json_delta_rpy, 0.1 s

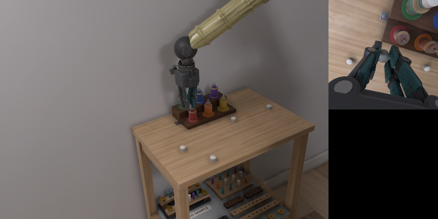R 802 106 126, 0 0 -100, -23 -97 0, 18. Base. Camera -37 897 776, 68 -54 -50, -66 -75 -8

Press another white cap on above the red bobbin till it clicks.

{"arm": {"position": {"x": 7.0, "y": -12.9, "z": -0.6}, "grip": 0.07}}
